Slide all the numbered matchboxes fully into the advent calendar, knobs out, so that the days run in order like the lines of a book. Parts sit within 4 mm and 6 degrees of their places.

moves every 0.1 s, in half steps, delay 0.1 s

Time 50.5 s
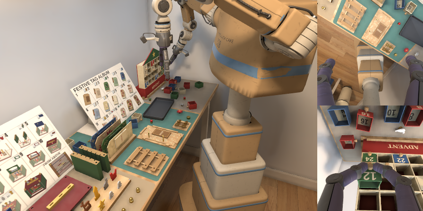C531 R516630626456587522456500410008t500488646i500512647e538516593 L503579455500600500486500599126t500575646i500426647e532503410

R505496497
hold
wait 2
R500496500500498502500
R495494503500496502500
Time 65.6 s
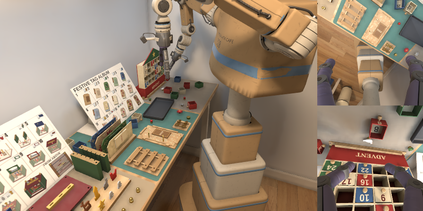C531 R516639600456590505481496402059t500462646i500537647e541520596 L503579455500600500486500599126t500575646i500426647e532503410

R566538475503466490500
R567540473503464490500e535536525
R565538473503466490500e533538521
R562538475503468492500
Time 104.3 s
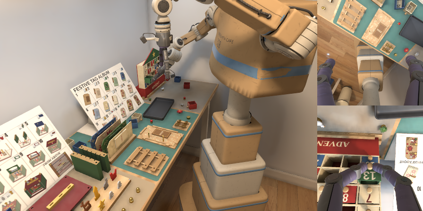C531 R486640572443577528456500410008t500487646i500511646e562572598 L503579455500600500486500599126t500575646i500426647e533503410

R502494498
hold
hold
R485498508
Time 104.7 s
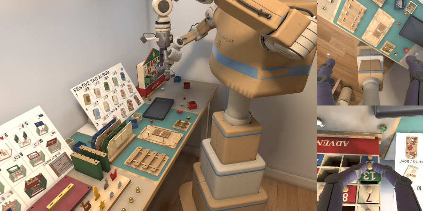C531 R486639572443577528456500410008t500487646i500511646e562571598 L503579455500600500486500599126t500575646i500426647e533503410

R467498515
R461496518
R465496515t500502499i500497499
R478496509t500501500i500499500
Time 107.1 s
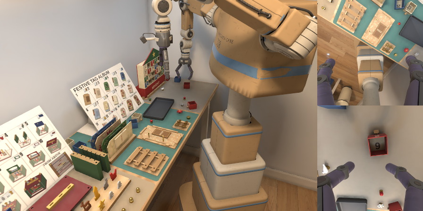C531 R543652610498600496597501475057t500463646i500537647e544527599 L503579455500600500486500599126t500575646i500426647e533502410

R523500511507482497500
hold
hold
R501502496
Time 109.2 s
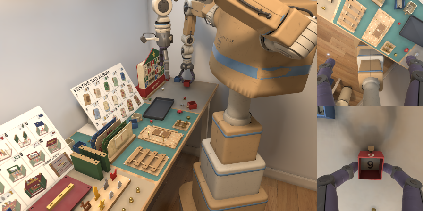C531 R545661612501600500591499458039t500473646i500528646e552534603 L503579455500600500486500599126t500575646i500426647e533503410

R502494500500586500500
R504496501500586500500
R502496498500588500500
R502496498500588500500
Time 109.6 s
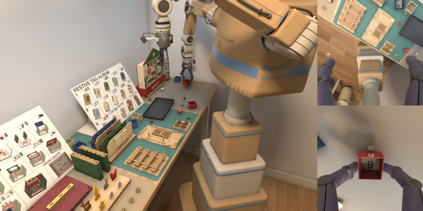C531 R545660612501600500550499413039t500473646i500528646e554534604 L503579456500600500486500599126t500575646i500426647e533502410

R502494498500588500500
R502496498500588500500
R502498498500584500500
R502502500500574500500
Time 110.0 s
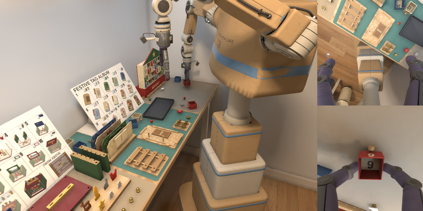C531 R545660612500600499489499401039t500473646i500528646e555534604 L503579455500600500486500599126t500575646i500426647e533503410

R502508500500558500500
R502520498500532500500
R502528498502512500500t500505499i500492499
R503520496t500502500i500497500
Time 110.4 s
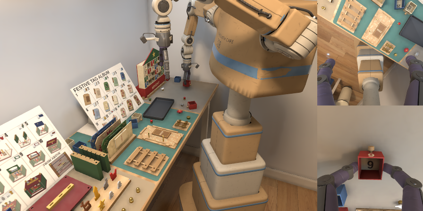C531 R545664612500600499456499410039t500473646i500528646e558539605 L503579455500600500486500599126t500575646i500426647e533503410

R502506498t500499500i500501500
R502498498500500500500t500497500i500503500
Rt500495500i500505500
Rt500491500i500508500
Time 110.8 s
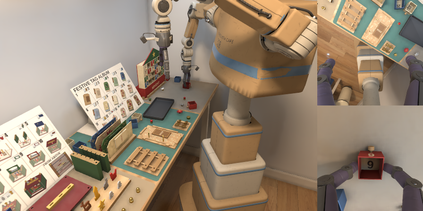C531 R545666612500600499456500410044t500470646i500531647e559541605 L503579455500600500486500599126t500575646i500426647e533502410

Rt500493500i500505500
hold
Rt500499500
hold
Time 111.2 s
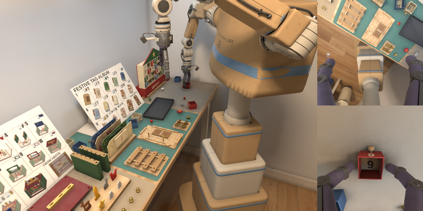C531 R545666612500600499456500410057t500463646i500536647e559541605 L503579455500600500486500599126t500575646i500426647e533503410

R504490499t500506500i500494500
R507464497t500512500i500488500
R511442494501500504500t500512500i500488500
R520452489508500517500t500512500i500488500
R529480482512500528500t500503499i500495499
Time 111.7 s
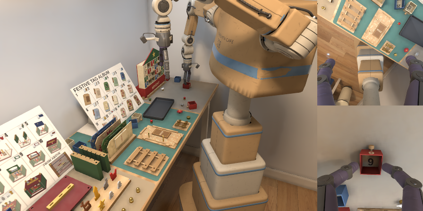C531 R546658612498600501456500410035t500474646i500526647e555531604 L503579455500600500486500599126t500575646i500426647e533502410

R537496481515500535500t500507498i500490497
R541502480517500537500t500502499i500498499
R541504480519500537500t500505499i500494499
R539506480519500535500t500500501i500501501
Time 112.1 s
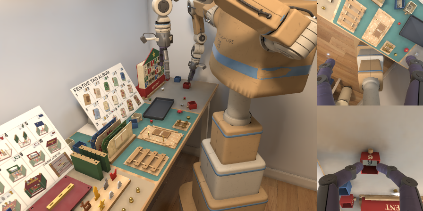C531 R553658608475596512456499410022t500480645i500518645e560538606 L503579456500600500486500599126t500575646i500426647e533503410

R537504483515500533500t500501500i500498500
R530504486514500526500t500498501i500502501
R518502490510500516500t500502500i500497500
R509500495t500499501i500501501
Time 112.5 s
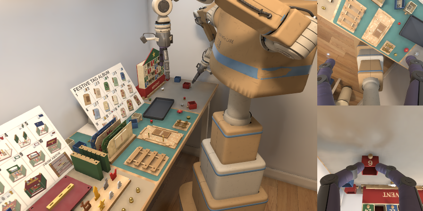C531 R558659606457588521456500410021t500481645i500518646e570550606 L503579455500600500486500599126t500575646i500426647e533503410

Ri500501501
hold
R500502500
R487526504500500502500i500501500
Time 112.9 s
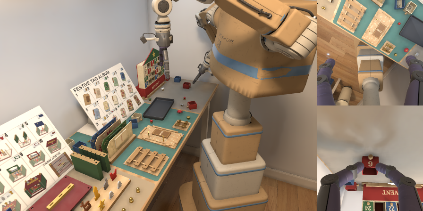C531 R559659606456587522456500410022t500480646i500518647e571551606 L503579455500600500486500599126t500575646i500426647e533503410

R475550508
R475550508
R483532506t500505500i500495500
R492516501
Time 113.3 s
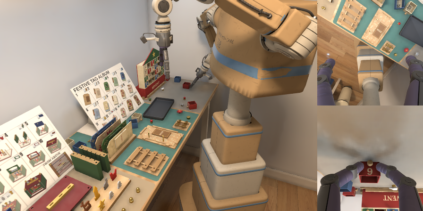C531 R554668608454586522456499410022t500480646i500519647e572557605 L503579456500600500486500599126t500575646i500426647e533503410

R496504499t500506500i500495500
Rt500506500i500495500
Rt500505500i500495500
R502498498t500506500i500495500
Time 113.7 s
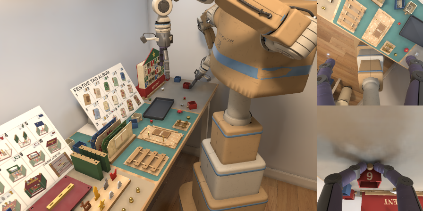C531 R553670608455587522456500410010t500487646i500513647e572557605 L503579455500600500486500599126t500575646i500426647e533503410

Rt500503498i500496498
Rt500506497i500491496
R502494498t500506497i500489495
R502466498i500491496
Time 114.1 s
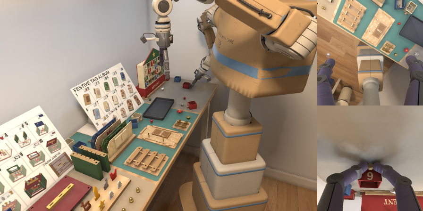C531 R553670608455587522456500410007t500488646i500512647e572557605 L503579455500600500486500599126t500575646i500426647e533503410

R500432500i500492497
R490408502502500502500t500505498i500494497
R476400511501498504500i500493497
R459398518501498506500t500506498i500491497
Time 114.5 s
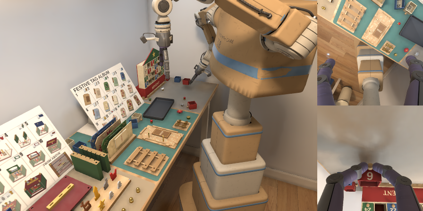C531 R551656609455586522456500410007t500488646i500512646e565543606 L503579455500600500486500599126t500575646i500426647e533503410

R448406525503498508500t500507497i500490496
R443406528503500508500
R443408528503500508500e443426475
R441408528503498508500t500506498i500491497e440424467
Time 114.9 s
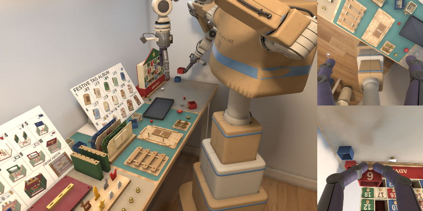C531 R540637614451584523456499410007t500489646i500512646e553527603 L503579456500600500486500599126t500575646i500426647e533502410

R439418527503498508500i500490496e449434464
R428434536t500504499i500493498
R421452539t500503499i500495498
R430474534500500502500
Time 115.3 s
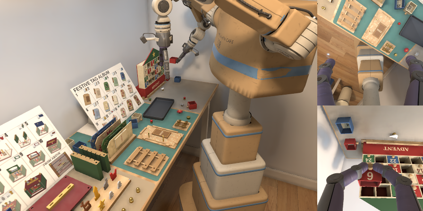C531 R526622621447581524457499410007t500488646i500512647e543514595 L503579455500600500486500599126t500575646i500426647e533503410

R450488525t500504498i500494498
R474496512
R493496503
hold
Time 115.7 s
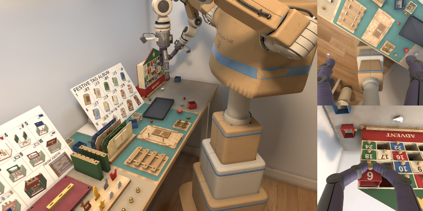C531 R516620626446581524457498410008t500488646i500512647e541512593 L503579456500600500486500599126t500575646i500426647e533503410

hold
hold
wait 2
R505498497
hold
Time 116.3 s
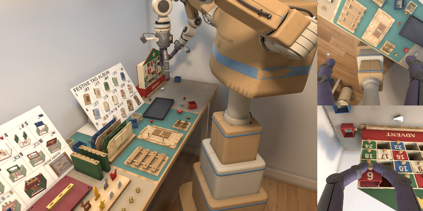C531 R516620626446581524457498410008t500488646i500512647e541512593 L503579455500600500486500599126t500575646i500426647e533503410

hold
hold
R500494502498498498500
R495492507497498495500
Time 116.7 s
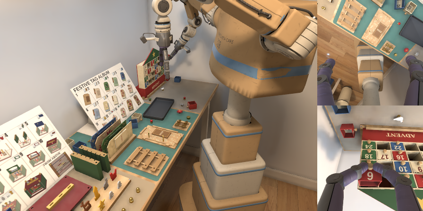C531 R516620626447581524457498410008t500488646i500512647e541512593 L503579455500600500486500599126t500575646i500426647e533503410

R491492509
R487494506
R492496503
hold
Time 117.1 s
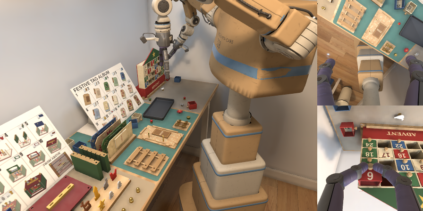C531 R514620628448582522458498409008t500488646i500512647e540511592 L503579455500600500486500599126t500575646i500426647e533503410

hold
R502496498
R500496500
R485496508e488506496
R467496515
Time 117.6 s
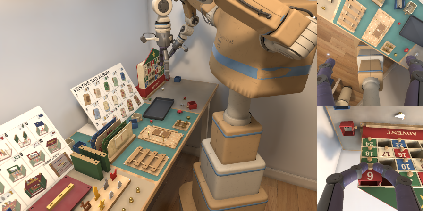C531 R511620629448582522458498409008t500488646i500512647e539512592 L503579455500600500486500599126t500575646i500426647e533503410

R463498517
R468496513t500502499i500495498
R480496509t500501500i500498500
R491496505t500499500i500501500
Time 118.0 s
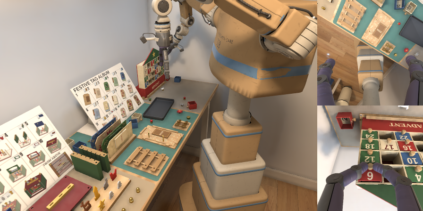C531 R505620632448582522458498409008t500488646i500512647e538512591 L503579456500600500486500599126t500575646i500426647e533502410

Rt500497500i500503500
R507496495t500495500i500505500
R533496481t500493500i500507500
R558500460498504500500t500495500i500505500
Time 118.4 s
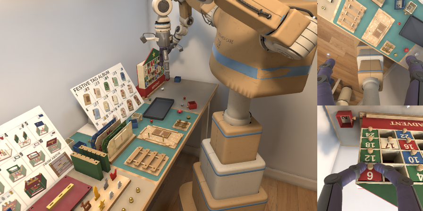C531 R507620631448582523458498409018t500483646i500517647e538512591 L503579455500600500486500599126t500575646i500426647e533502410

R568510433489528494500t500485500i500514500e490488488
R561522414479556489500t500482500i500518500e468482469
R551530400474574486500e459478460
R541534397470578483500i500509499e478480470
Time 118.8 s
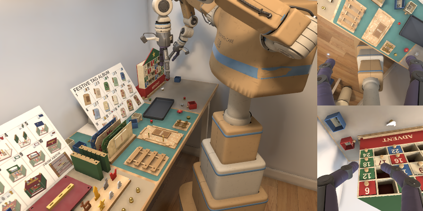C531 R519624615462588527429491430051t500465646i500533647e534508586 L503579455500600500486500599126t500575646i500426647e533503410

R539534397470578483500e494484487
R541534397470580483500e495498495
R541532401472576484500e484516496
R539534399474572484500e481530503
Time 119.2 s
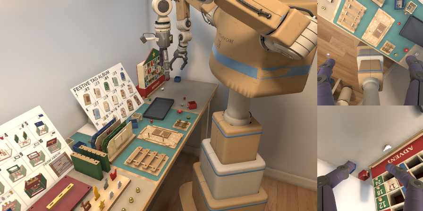C531 R528632594486596522403490479057t500463646i500536646e533508585 L503579456500600500486500599126t500575646i500426647e533503410

R539534399474570486500
R539532403475570492500
R543534401473576506500
R543534403473584518500
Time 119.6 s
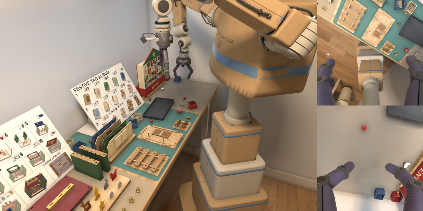C531 R536640573498600508405495531057t500463646i500536646e530518588 L503579455500600500486500599126t500575646i500426647e533502410

R545534403472588524500e583598581
R545534403472586524500e629628588
R538528419479572521500e661634570
R529520440485554518500e662616538
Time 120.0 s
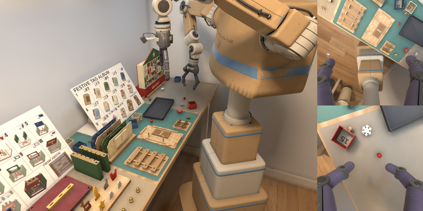C531 R544647554483598495441493580057t500463646i500536646e554542604 L503579456500600500486500599126t500575646i500426647e533503410

R523518443486544516500e667604508
R521520438486542514500e698614475
R520518444488540512500e718610431
R523516451490540513500e721598385
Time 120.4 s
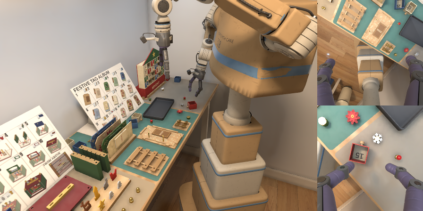C531 R548651543472596493469498595057t500463646i500536646e593565600 L503579455500600500486500599126t500575646i500426647e533503410

R521512465492530511500e665562385
R513506484e576524434
Re519504481
R498498498500500502500
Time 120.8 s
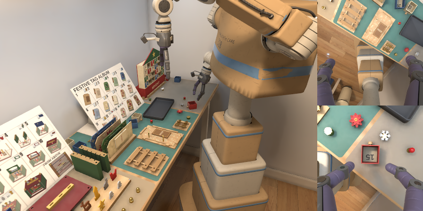C531 R551653538467594494482500598057t500463646i500536646e615573585 L503579455500600500485500599126t500575646i500426647e533503411

R500498498
hold
R497514495
R483544493
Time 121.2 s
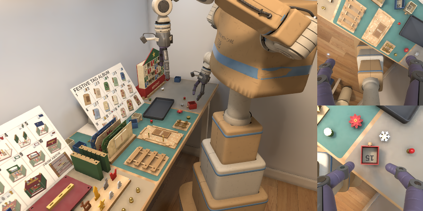C531 R550655538467594494482500598057t500463646i500536646e614574584 L503579455500600500486500599126t500575646i500426647e533503410

R477556495500498500500
R481548495
R490530497t500505500i500495500
R497516493
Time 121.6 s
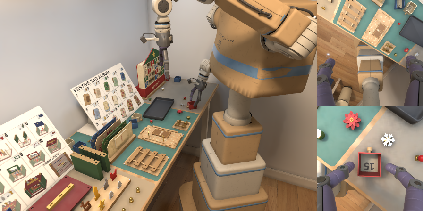C531 R546665537467594494482500598056t500464646i500536646e607580585 L503579456500600500486500599126t500575646i500426647e533503410

R501504496t500505499
Rt500506499i500495500
R502498498t500505500i500495500
Rt500504500
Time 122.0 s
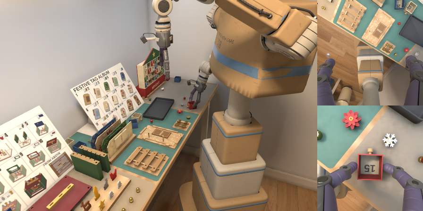C531 R545666537467594494481500598042t500471646i500530646e607581585 L503579455500600500486500599126t500575646i500426647e533503410

Rt500499500i500499500
Rt500503499i500495499
R508480499t500506499i500490498
R518450503
R517436511500486502500t500507499i500490498
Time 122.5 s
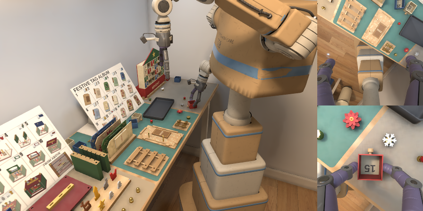C531 R547660538467594493481501598040t500472646i500528646e608578586 L503579455500600500486500599126t500575646i500426647e533503410

R503448519498460502500t500507498
R486466526496438501500
R475482533494424499500i500490498
R466494535494414497500
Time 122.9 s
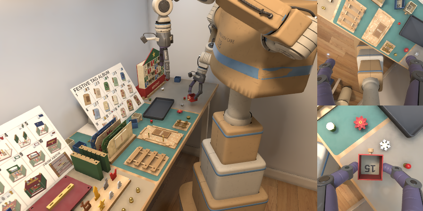C531 R545654543471593479445502584039t500472646i500528646e581557605 L503579456500600500486500599126t500575646i500426647e533503411

R460498541497410495500e331402507
R455500546500408498500e395436497
R452502550502410498500e474488496
R454502554502408498500e530546500
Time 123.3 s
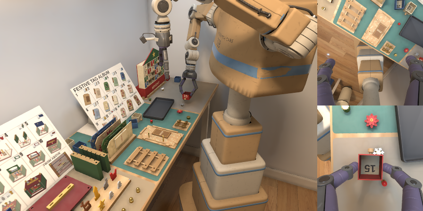C531 R536655551491593466406503534039t500472646i500528646e559545605 L503579455500600500486500599126t500575646i500426647e533502410

R460502555500412498500e535588493
R465502547498412498500
R468504540496410497500
R469506534496408499500e433572462
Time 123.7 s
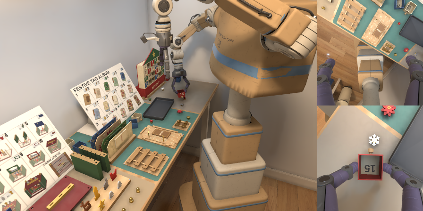C531 R528656562513593466404503472039t500472646i500528646e561562602 L503579456500600500486500599126t500575646i500426647e533502410

R466508535498404502500e415546459
R466510539501404506500e412520463
R473514534501418506500e426508467
R478520527503436507500e444504471
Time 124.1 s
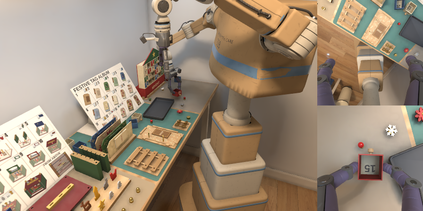C531 R522659571529593478440500420039t500472646i500528646e545567595 L503579455500600500486500599126t500575646i500426647e533503410

R487530516503460505500e461510474
R495534507t500505499i500492498e475512480
R500524500t500502500i500497500e484510486
R500508498502500502500t500499500i500501500e491500495
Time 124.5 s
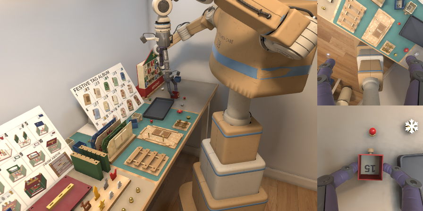C531 R520666573531594484455500411040t500472646i500528647e540569592 L503579455500600500486500599126t500575646i500426647e533502410

Rt500497500i500503500
Rt500495500i500505500
Rt500492500i500508500
Ri500506500
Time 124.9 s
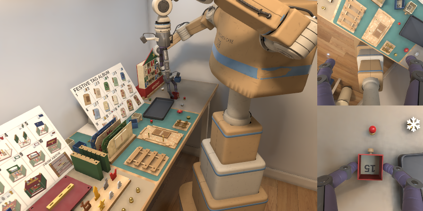C531 R519666573530594484455500411050t500467646i500533647e540568592 L503579455500600500486500599126t500575646i500426647e533502410

Rt500496500
hold
hold
R502492498t500505500i500495500
R498470502t500512500i500488500
